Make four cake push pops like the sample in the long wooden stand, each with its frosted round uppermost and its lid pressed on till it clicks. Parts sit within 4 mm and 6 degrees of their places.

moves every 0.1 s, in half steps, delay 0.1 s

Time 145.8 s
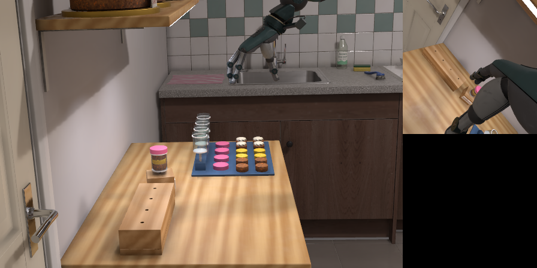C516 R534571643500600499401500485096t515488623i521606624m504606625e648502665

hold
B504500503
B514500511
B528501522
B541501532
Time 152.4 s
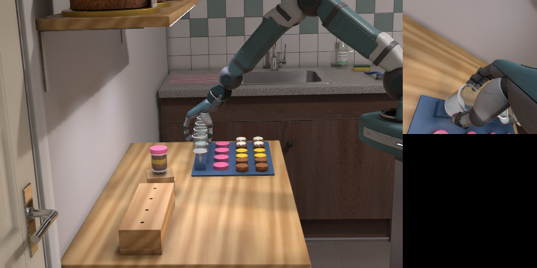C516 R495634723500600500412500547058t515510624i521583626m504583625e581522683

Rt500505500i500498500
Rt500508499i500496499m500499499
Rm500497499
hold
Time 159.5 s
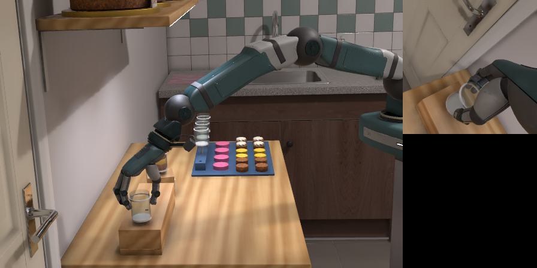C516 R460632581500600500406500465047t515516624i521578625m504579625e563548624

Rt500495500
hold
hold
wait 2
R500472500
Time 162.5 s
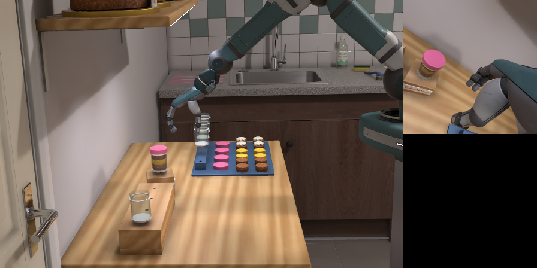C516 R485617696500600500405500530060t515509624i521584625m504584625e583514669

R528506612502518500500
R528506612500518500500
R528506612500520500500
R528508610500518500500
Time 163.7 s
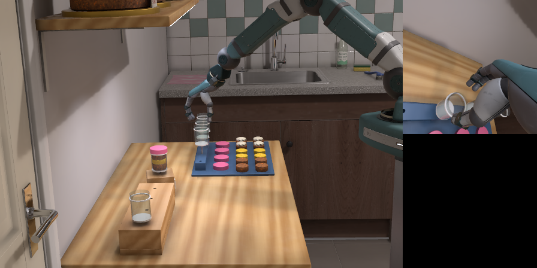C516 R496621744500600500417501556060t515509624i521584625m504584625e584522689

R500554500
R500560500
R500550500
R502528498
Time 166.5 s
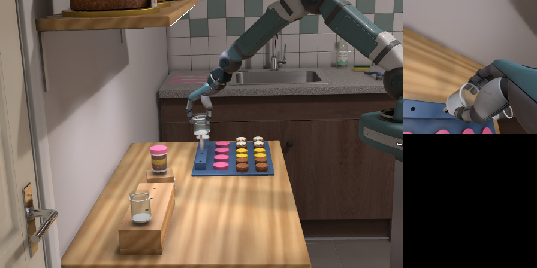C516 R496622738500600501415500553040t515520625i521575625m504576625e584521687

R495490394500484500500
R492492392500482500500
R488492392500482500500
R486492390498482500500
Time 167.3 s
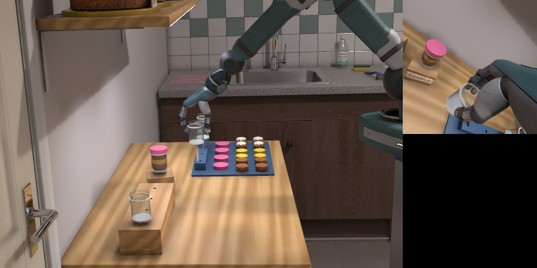C516 R493618692499600501404499528040t515520625i521575625m504576625e588510668

R476492392498480500500
R474492392500480500500
R472492392500480500500
R470492392500480500500
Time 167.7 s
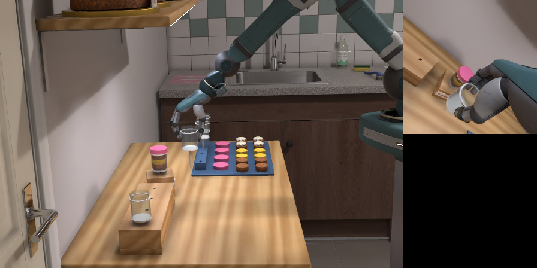C516 R488616669500600501401499513040t515520625i521575625m504576625e587510660

R469492394500480500500
R467492394498482500500
R465494394498482500500
R463498397500482500500
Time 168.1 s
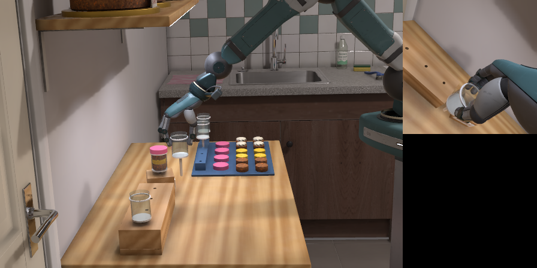C516 R481614647500600500400500498040t515520625i521575625m504576625e584512653

R461498397500482500500
R461500397500484500500
R459500399498486500500
R457500401498486502500
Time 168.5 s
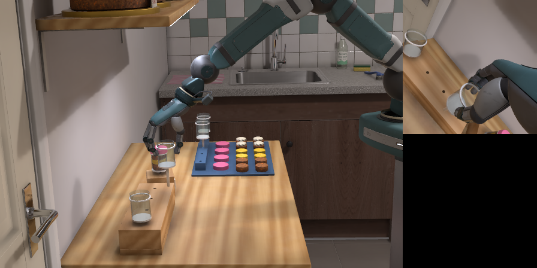C516 R473614625500600501401501485040t515520625i521575625m504576625e578517645

R455500405500486502500
R457504411500488502500
R467514428500490500500
R479520452500494500500
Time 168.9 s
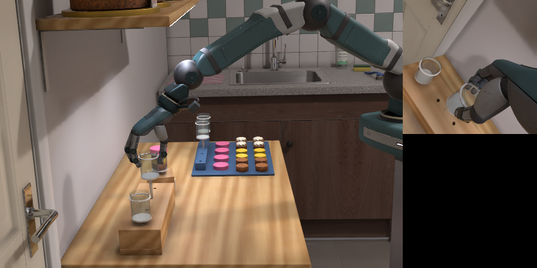C516 R463615605500600501403500475040t515520625i521575625m504576625e571528636

R490514476
hold
hold
R500500500500500502500
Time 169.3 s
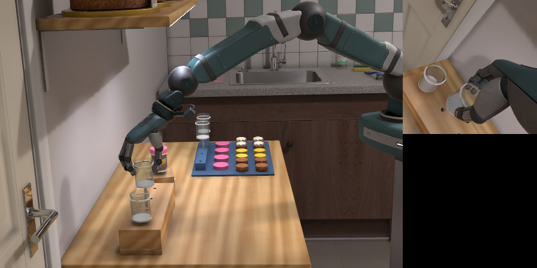C516 R461617601500600500404500474040t515520625i521575625m504576625e568533633

R500500500
hold
hold
R500500498
R500502496
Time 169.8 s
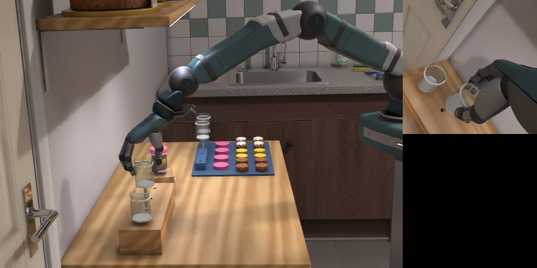C516 R461617601500600500404500473040t515520625i521575625m504576625e568533633

R500504498
R500506500500500500500
R500508500
R502510500
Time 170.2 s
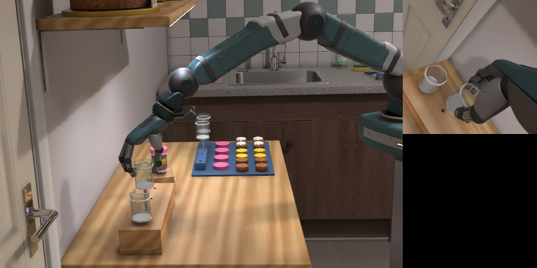C516 R461618600500600500404500473040t515520625i521575625m504576625e568533633

R502510500
R500508500
hold
hold
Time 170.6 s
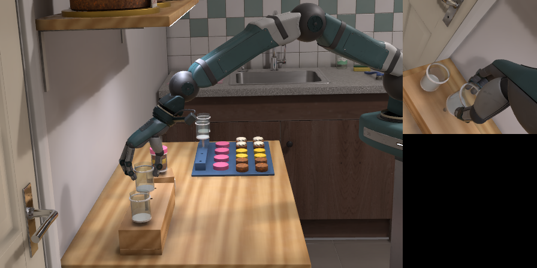C516 R461620600500600500404500473040t515520625i521575625m504576625e567534633

hold
R500514500
R500530502
R500536502
R500536502
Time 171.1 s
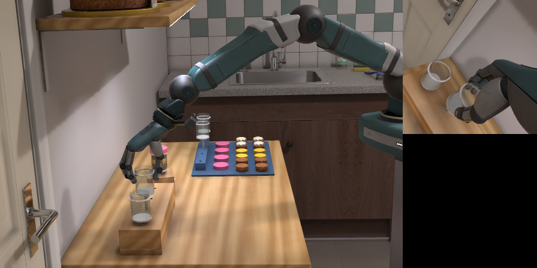C516 R461624600500600500404500473040t515520625i521575625m504576625e566535633

R500534502
R500530502t501507499i500496500m500499500
R500518500t500502500i500499500
Rt500499500i500501500m500501500
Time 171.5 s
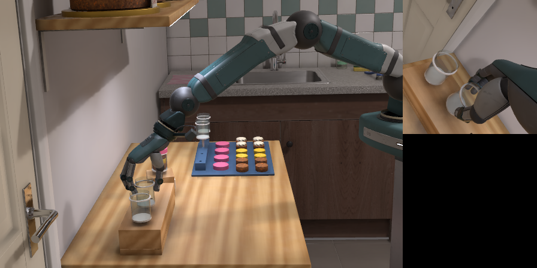C516 R461631601500600500404500473040t515520625i521575625m504576625e565539632

Rt500497500i500503500m500503500
Rt500495500i500505500m500505500
Rt500489500i500510500m500510500
Rt500491500i500507500m500506500
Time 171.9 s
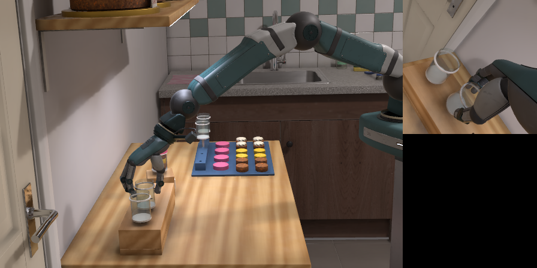C516 R461632600500600500404500473046t515517625i521578626m504578625e564539632

Rt500494500i500504500
Rt500499500
hold
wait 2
R500470500
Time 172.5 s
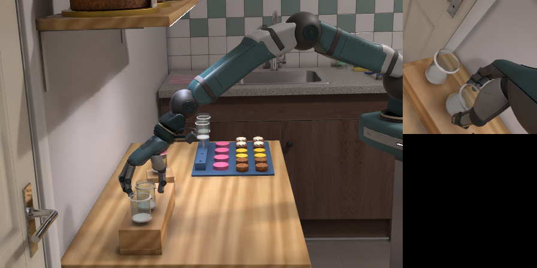C516 R461632600500600500404500473060t515509625i521585626m504585625e564539632

R500444504
R504438518500502500500
R509446536500506500500
R515466568500510500500
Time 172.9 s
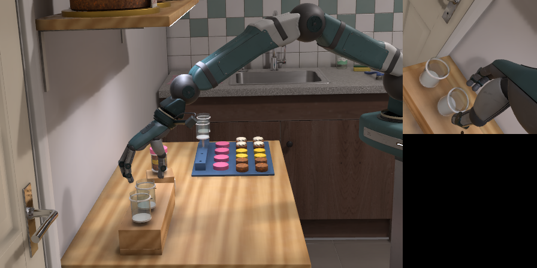C516 R462621603499600500403499475060t515509625i521585626m504585625e567534634

R521484596500514500500
R526494608500516498500
R526498610500518498500
R526498612500518500500
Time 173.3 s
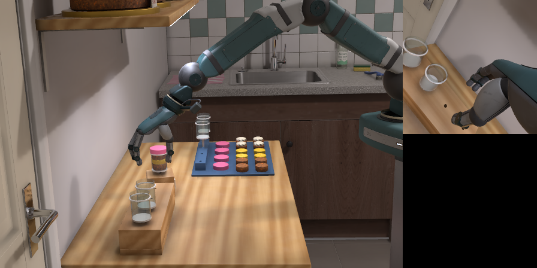C516 R467618623500600500401500485060t515509625i521585626m504585625e572525641

R524498614500518500500
R526498614502518500500
R526498614502518498500
R526498614500518498500
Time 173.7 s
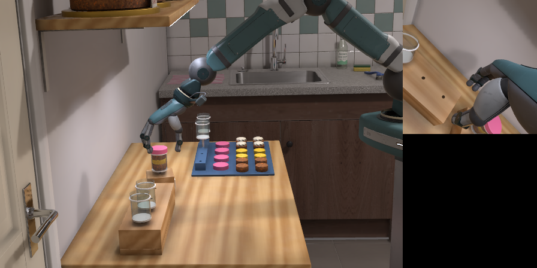C516 R472617647499600500400499499060t515509625i521585626m504585625e576519651

R526498614500520500500
R526498614500520500500
R526500614500520500500
R526500614502520500500
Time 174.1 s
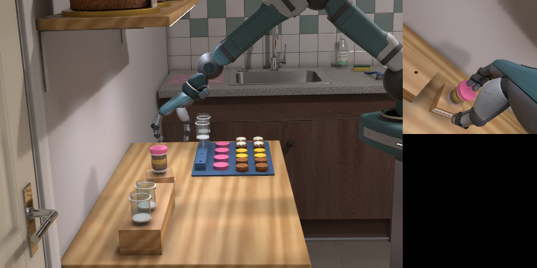C516 R477617671500600500401500514060t515509625i521585626m504585625e579516659

R526502614502518500500
R526502614500520500500
R526504614500520500500
R528504616500520500500
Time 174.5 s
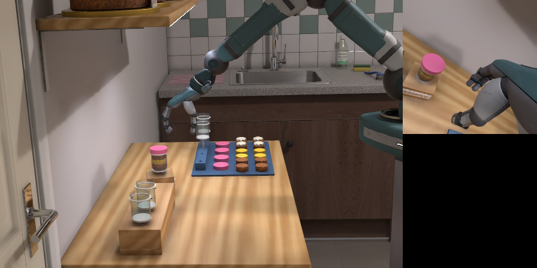C516 R482617695499600500404500529060t515509625i521585626m504585625e581516668

R528504614500518500500
R528504614500518500500
R528504614500518500500
R528504614500518500500
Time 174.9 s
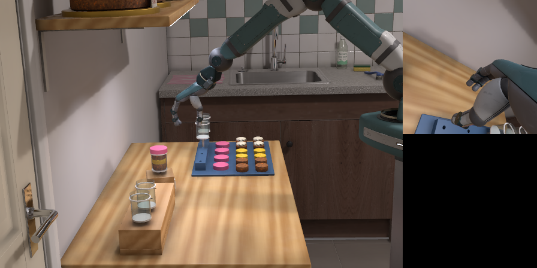C516 R488618720500600500410500543060t515509625i521585626m504585625e582518677

R528506612500518500500
R528504612500518500500
R528504614500518500500
R528504610502516500500
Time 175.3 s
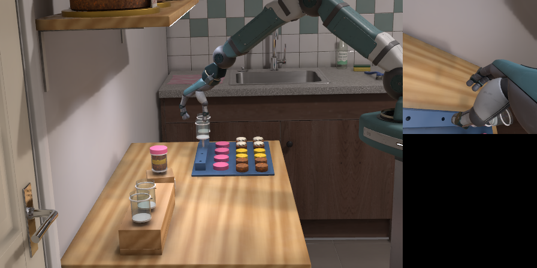C516 R493619744500600500417500555060t515509625i521585626m504585625e583522687

R525506602502514500500
R521506580502512500500
R515506556500508500500
R508504530
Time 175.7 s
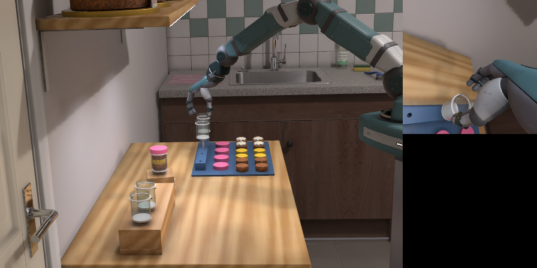C516 R497620763500600500423500563060t515509625i521585626m504585625e583529697

hold
R502500502
hold
R500504500500500502500
R500526500
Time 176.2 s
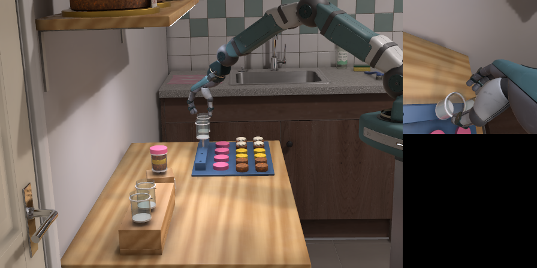C516 R498621766501600500423500564060t515509625i521585626m504585625e583531698

R502550498500500500500
R500558498
R500550500
R500528500
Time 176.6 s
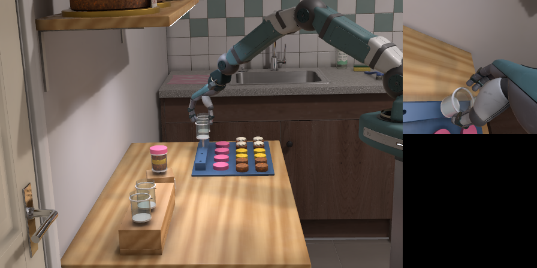C516 R498630766500600500423500564060t515509625i521585626m504585625e582535700

R500508500
hold
Rt500505500i500495500m501494500
Rt500511500i500489500m501488500
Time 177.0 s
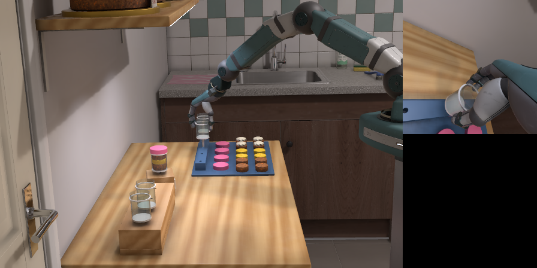C516 R498634766500600500423500564060t515509625i521585626m504585625e581537701

Ri500489500
Rt500502500i500499500m500499500
Rt501505499i500498499m500500499
Rt501507498i500497499m500499499
Rt501508498i500494499m500496499
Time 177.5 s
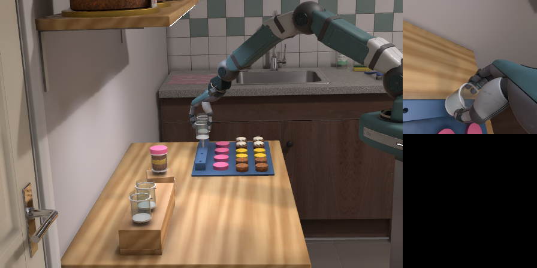C516 R498633766500600500423500564045t515517625i521577626m504576625e581536701

hold
Rt500506500m500497500
hold
Ri500495500
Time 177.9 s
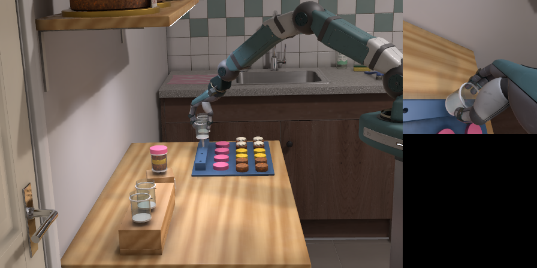C516 R498633766500600500423500564041t515519624i521576625m504575625e581536701

R500496500t500508499i500494500m500497500
R500474500
R500450496
R500444478500498500500
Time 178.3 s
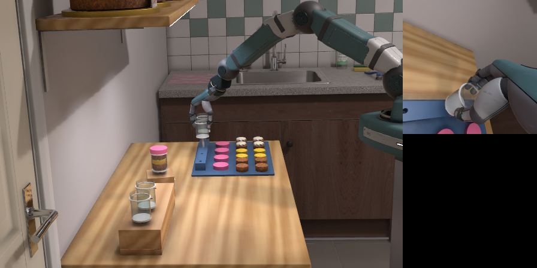C516 R498631766500600500423500564041t515519624i522575626m504574625e581535700

R499452454500494500500
R499468426500490500500
R497482402500488500500
R494488392500486500500
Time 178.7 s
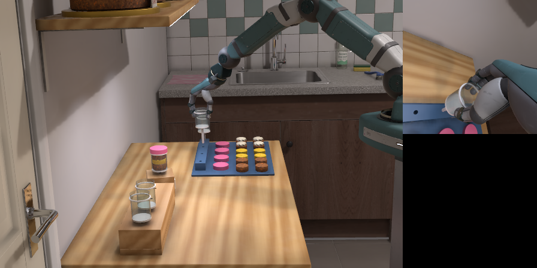C516 R498621756500600501421499561041t515519624i522575626m504574625e584526694

R492490390500484498500
R488492390498484498500
R486490392498484500500
R484490390500482500500
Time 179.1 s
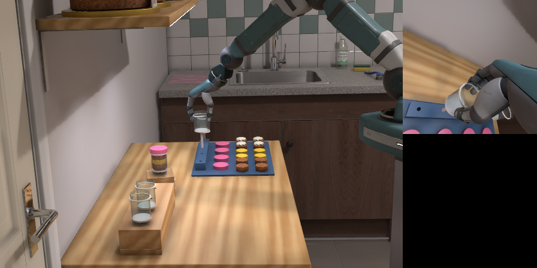C516 R497619733500600501414500551041t515519624i522575626m504574625e586517683

R482490390500480500500
R480492390498480498500
R478492390498482498500
R474490390498480500500
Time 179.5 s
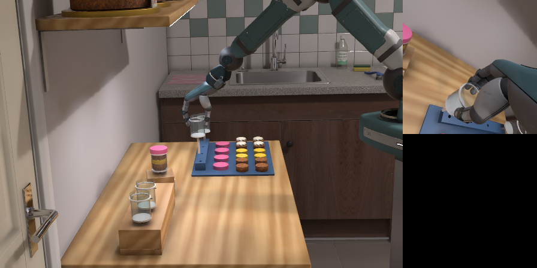C516 R494617710500600501408500538041t515519624i522575626m504574625e587512674

R474490392500480500500
R472490392500480500500
R470492392498480500500
R466494392498480500500
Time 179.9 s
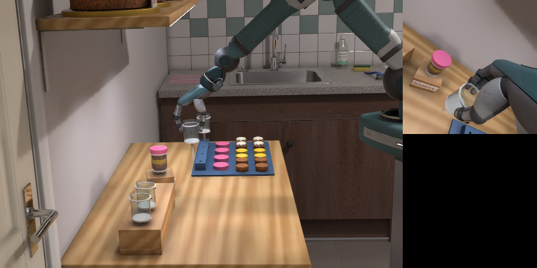C516 R489615687500600501403500524041t515519624i522575626m504574625e587510665

R465494394500480500500
R465496394500480500500
R463500395498482500500
R461500395498482500500
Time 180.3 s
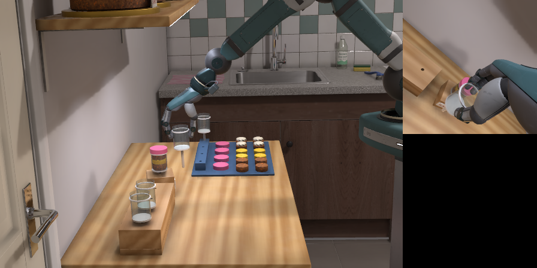C516 R482614664500600501400500509040t515519624i522575626m504574625e584512658

R459500397500482502500
R457500399500482502500
R455500399500484500500
R455502401498486500500
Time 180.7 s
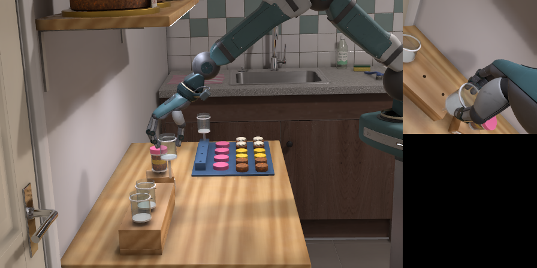C516 R473614642500600501400500495040t515519624i522575626m504574625e578517650

R457504409498486502500
R465512428500490502500
R477520452500494500500
R490514476500496500500
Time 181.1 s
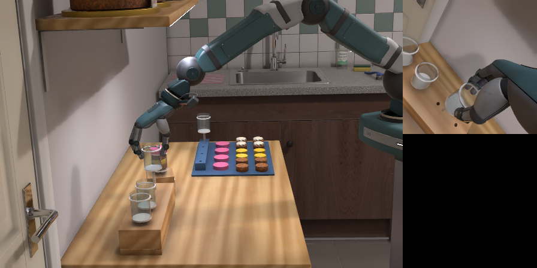C516 R464615623500600500401500485040t515519624i522575626m504574625e571525643

R496504492
hold
hold
hold
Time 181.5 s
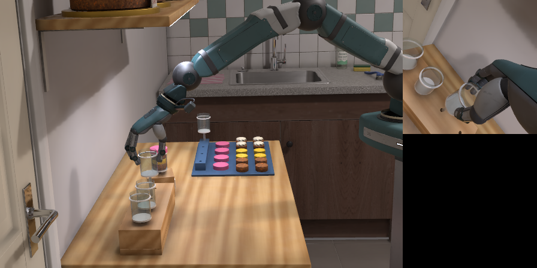C516 R462617620500600501401500483040t515519624i522575626m504574625e569528641

R498500498
R496502498
R498508500
R500510502
R500510500
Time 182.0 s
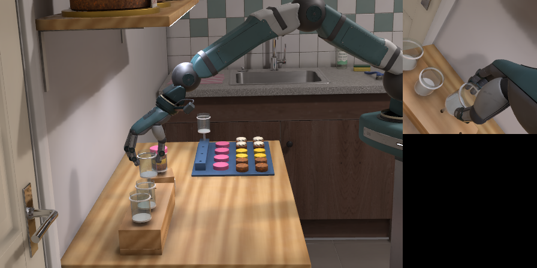C516 R462618620500600500401500483040t515519624i522575626m504574625e569529641

R500510500
R500510500
hold
hold
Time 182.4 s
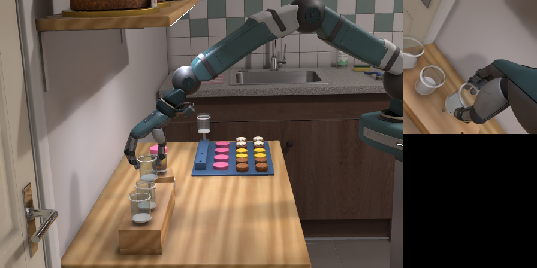C516 R462620620500600500401500483040t515519624i522575626m504574625e568529641

R500500500
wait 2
R502514500
R502530500
R502536500i499495499m500496499
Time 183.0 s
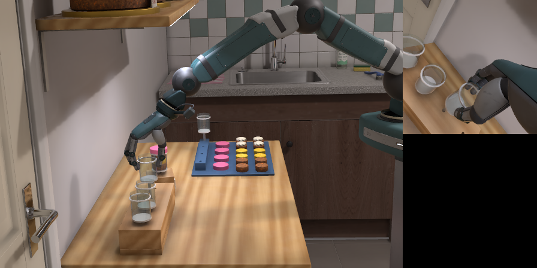C516 R462621620500600500401500483040t515519624i522575626m504574625e568530641

R502534500
R502532500
R502530500t501506499i500496499m500498499
R502518500t500502500i500499500m500499500
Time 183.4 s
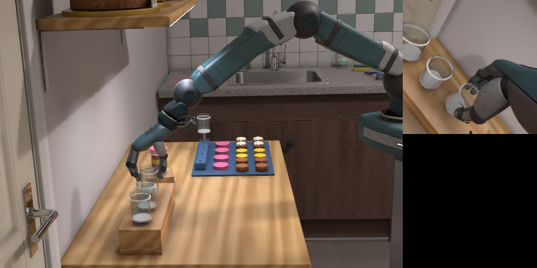C516 R462629620500600500401500483040t515519624i521575626m504574625e566533640

Rt500499500i500501500m500501500
Rt500497500i500503500m500504500
Rt500495500i500505500m500506500
Rt500490500i500510500m500510500
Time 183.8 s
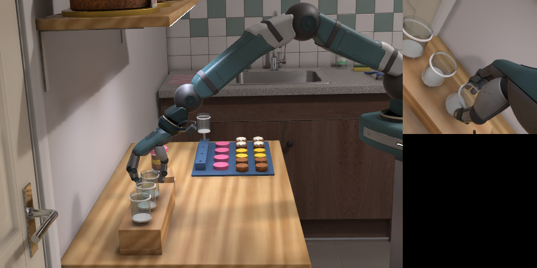C516 R463631620500600500401500483044t515517625i521577626m504575625e566534640

Rt500493500i500507500
Rm500504500
Rm500501500
hold
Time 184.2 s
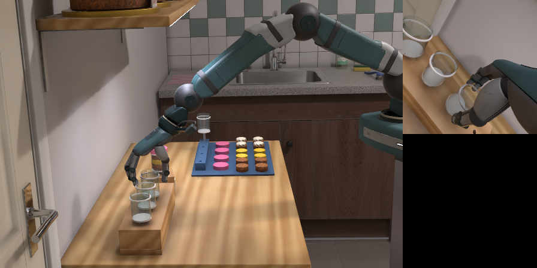C516 R463631620500600500401500483060t515509625i521585626m504585625e566534640

hold
hold
R500474502
R500448504
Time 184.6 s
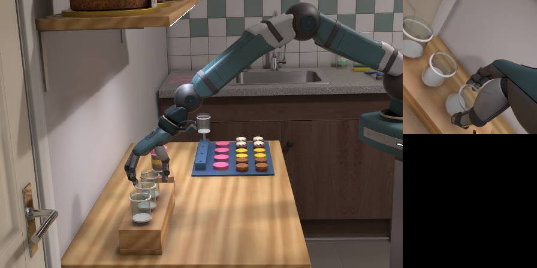C516 R463631620500600500401500483060t515509625i521585626m504584625e566534640

R504438514500502500500
R506446530500506500500
R513464560500510500500
R521482586500514500500
